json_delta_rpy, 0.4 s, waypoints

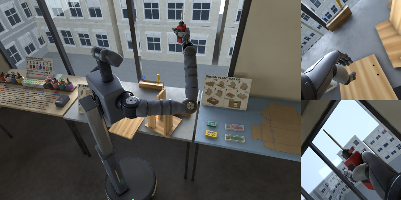R 557 -49 1690, -15 99 8, 95 13 28, 0, tips 24 33 125, 21 47 113, 6 33 95, -8 32 95, -26 44 104. L 265 214 913, -15 -13 -98, -75 -63 20, 33, tips 16 -31 122, 21 -79 126, 4 -78 125, -12 -83 122, -27 -85 109. Base. Camera -261 -994 2225, 39 63 -67, 81 -58 -8

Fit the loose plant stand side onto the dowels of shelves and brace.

{"right": {"position": {"x": -8.3, "y": 0.8, "z": 3.3}, "rotation": {"roll": -0.3, "pitch": -0.3, "yaw": 0.0}, "thumb": {"thumb_x": -3.5, "thumb_y": 20.4, "thumb_z": -5.3}, "index": {"index_x": -1.2, "index_y": -14.0, "index_z": -8.3}, "middle": {"middle_x": 0.6, "middle_y": -7.0, "middle_z": -16.9}, "ring": {"ring_x": 2.0, "ring_y": -7.1, "ring_z": -9.9}, "little": {"little_x": 9.5, "little_y": -7.8, "little_z": -5.7}}, "left": {"position": {"x": -4.6, "y": 0.4, "z": 0.7}, "rotation": {"roll": 0.2, "pitch": -0.5, "yaw": 0.0}, "grip": 0.58, "thumb": {"thumb_x": -1.0, "thumb_y": 19.0, "thumb_z": 2.2}, "index": {"index_x": 0.0, "index_y": -3.6, "index_z": -0.3}, "middle": {"middle_x": 0.0, "middle_y": -3.8, "middle_z": 0.5}, "ring": {"ring_x": 0.0, "ring_y": 0.2, "ring_z": 0.0}}, "base": {"forward": -78.8, "left": -1.4, "turn_left": 2.2}}
